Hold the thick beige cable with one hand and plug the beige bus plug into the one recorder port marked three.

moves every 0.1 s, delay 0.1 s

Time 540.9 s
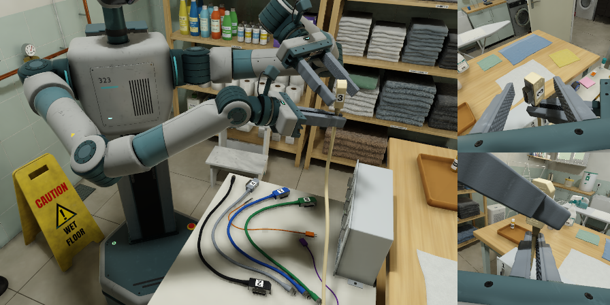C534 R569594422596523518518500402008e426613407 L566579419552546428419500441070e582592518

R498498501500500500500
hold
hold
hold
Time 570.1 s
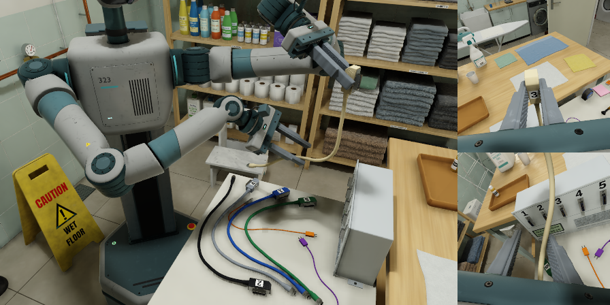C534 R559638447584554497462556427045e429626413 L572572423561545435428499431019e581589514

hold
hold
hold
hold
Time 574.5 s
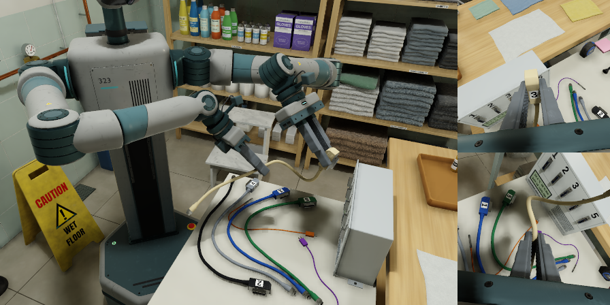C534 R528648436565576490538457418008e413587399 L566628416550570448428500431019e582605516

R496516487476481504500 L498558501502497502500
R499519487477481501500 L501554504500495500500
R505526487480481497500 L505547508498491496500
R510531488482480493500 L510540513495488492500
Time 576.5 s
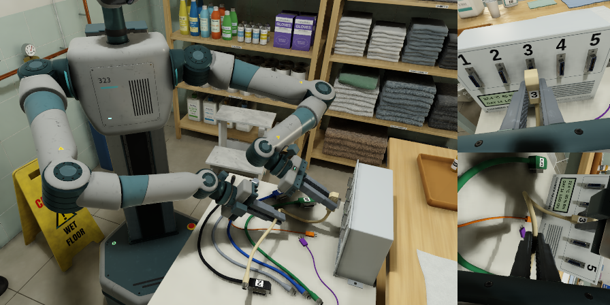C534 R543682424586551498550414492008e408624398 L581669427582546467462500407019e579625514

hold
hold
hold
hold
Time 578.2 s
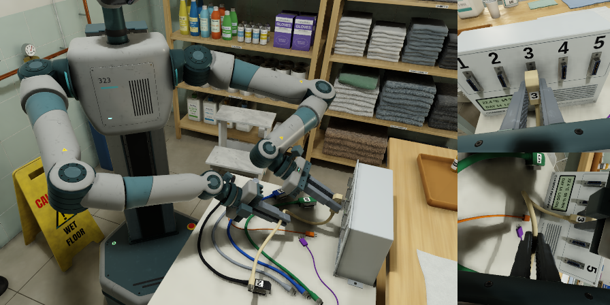C534 R547682423586551498550414492008e410626399 L584669426583545467463500407019e579625515

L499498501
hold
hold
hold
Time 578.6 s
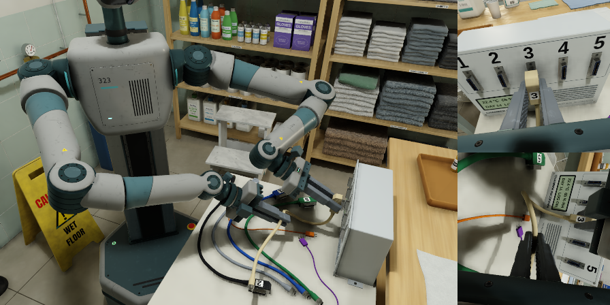C534 R547682423586551498550414492008e410626399 L584669426583545467463500407019e579625515

hold
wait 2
L499498501500501500500
L499497500
hold
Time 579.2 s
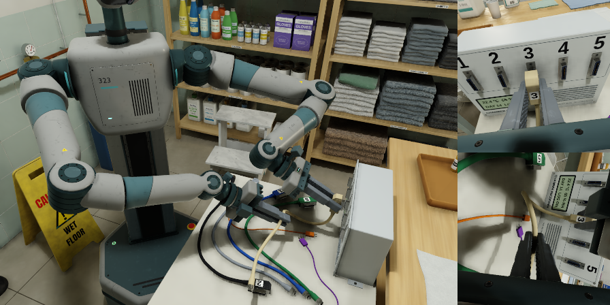C534 R547682423586551498550414492008e410626399 L584669426583546467463500407019e579624515

hold
hold
hold
L501498500
L503498500
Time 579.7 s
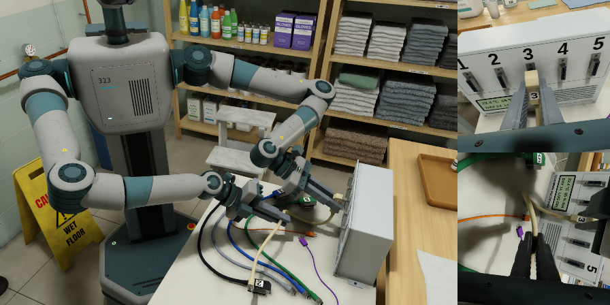C534 R547682423586551498550414492008e410626399 L585668426583546467463500407019e579624515

L505498499
L506499498
L508499497
L509499497499500498500
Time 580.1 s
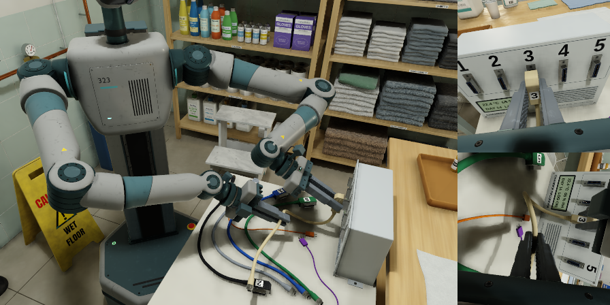C534 R546682423586550498550414492008e410626399 L585668426582546467462500407019e579624516

L511499496
L512499495
L514499495499500498500
L513499495
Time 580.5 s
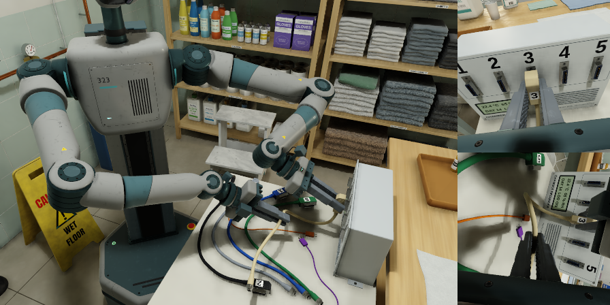C534 R546682423586550498550414492008e410626399 L586668425582546467462500407019e579623516

L500499500500500500500
R500500500 L500499500499500499500
hold
hold
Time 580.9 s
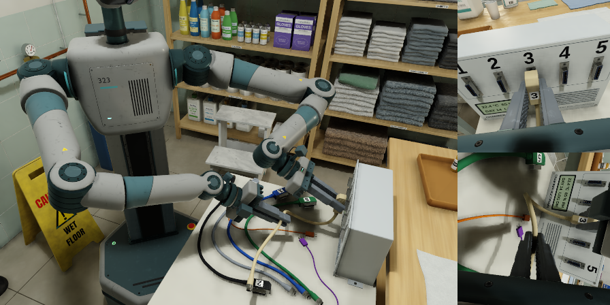C534 R547682423586551498550414492008e411626399 L586668425582546467463500407019e579624516

hold
R498498501 L501499500
hold
hold
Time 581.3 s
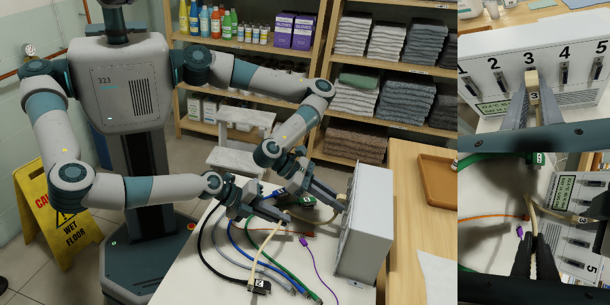C534 R547682423586551498550414492008e410626399 L586668425582546467462500407019e579624516

hold
hold
L499499501499500498500
L497499501
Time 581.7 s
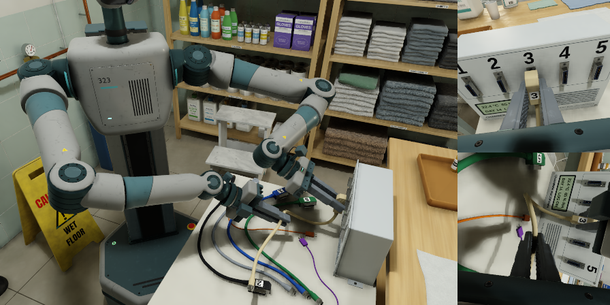C534 R547682423586551498550414492008e410626399 L586668425582546467462500407019e579624516

hold
hold
hold
hold
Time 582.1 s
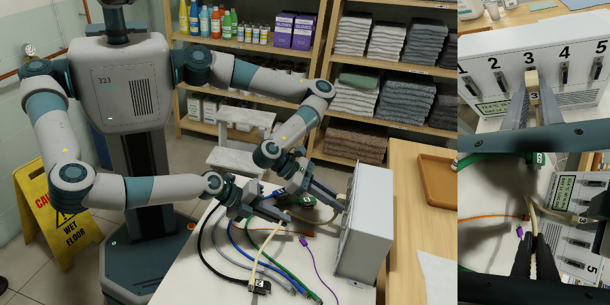C534 R547682423586551498550414492008e410626399 L586668425583545467463500407019e579624516

hold
R498504501
R497510501e499516504 L498499501
R497514501e497522505
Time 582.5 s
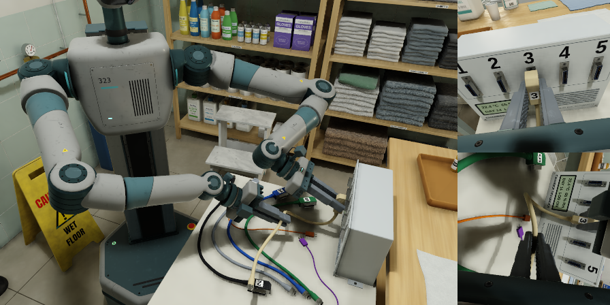C534 R547684423586551498550414492008e410628400 L586668425583545467463500407019e579624516

R497514500500500499526e496523505 L499499501
R498509501e498515504
Re500508503
R499500501
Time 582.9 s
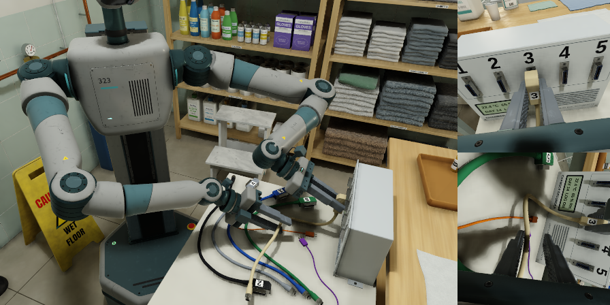C534 R546688423587550498550414492034e408634401 L586668425583545466462500407019e579624516

hold
R496497501
R492494501 L498499501499500499522
R484490501 L498498501
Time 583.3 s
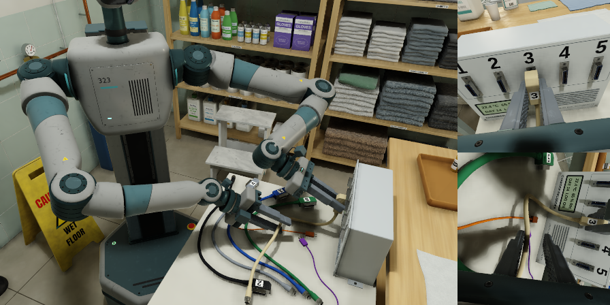C534 R545687423587550498550414492034e408634401 L586668425583545466462500407033e579624516

R476486501 L496497501499500499517
R469481500 L493495502500500501500
R466478501 L488494504501500502500
R466476501 L483493507503500506500
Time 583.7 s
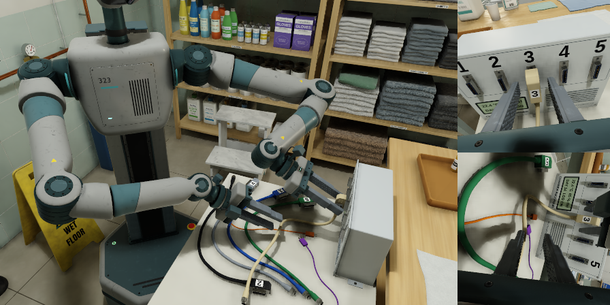C534 R536682423587550497550414492034e399632396 L585668426582545466462499407050e579624516

R467476502 L479494510504500510500
R470475502e479481487 L475493512506500514500
R472475501 L473493513506500517500
R474474501 L471492514507500519500
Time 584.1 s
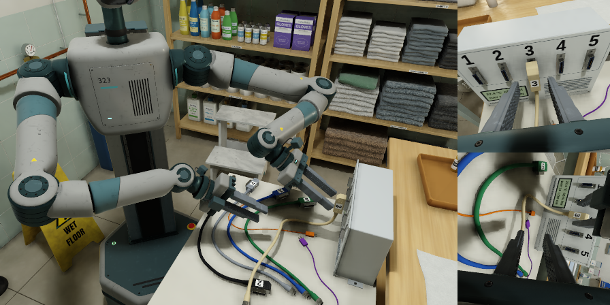C534 R525673424587550497550414492034e390627391 L577666430575559469462500407050e580621516

R475475501 L470493514508500520500
R476475501 L470492514508500520500
R477477502 L471493513508500518500
R481481501 L477493511506500515500
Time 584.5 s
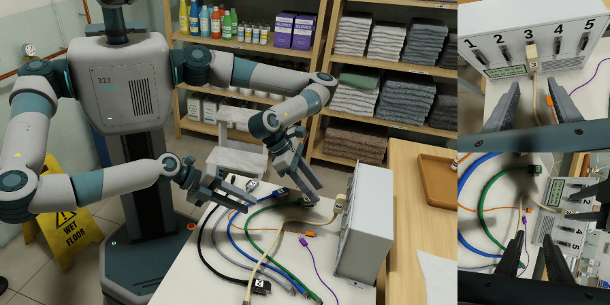C534 R517665424587550497550414492034e383621388 L567664434559577476462500407050e581617516

R487487502 L483495508504500510500
R493492501 L491496505502500506500
hold
L498499501
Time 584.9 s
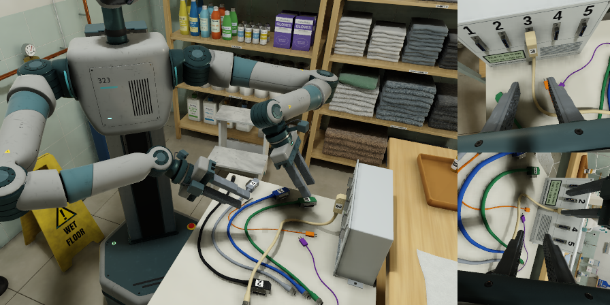C534 R514661424587550498550414492034e381618387 L563663437551584479462499407050e581615517

hold
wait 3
L500499500
hold
hold
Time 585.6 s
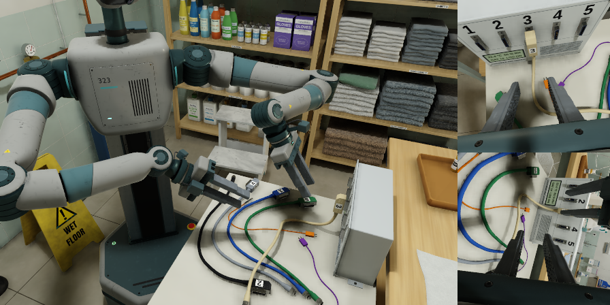C534 R514661424587550498550414492034e381618387 L563663436551584479462499407050e581615517

L499499501
hold
hold
hold
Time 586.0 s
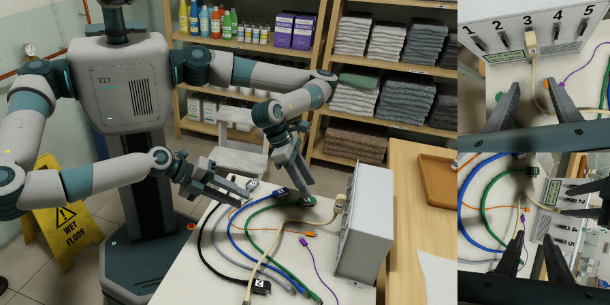C534 R514661424587550498550414492034e381618387 L563663436551584479462499407050e581615517

hold
hold
hold
hold
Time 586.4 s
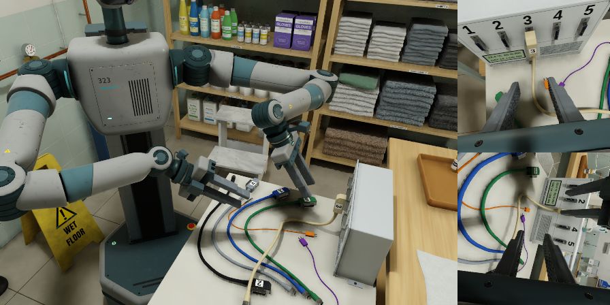C534 R514662424587550498550414492034e381618387 L563663436551584479462499407050e581615517

done
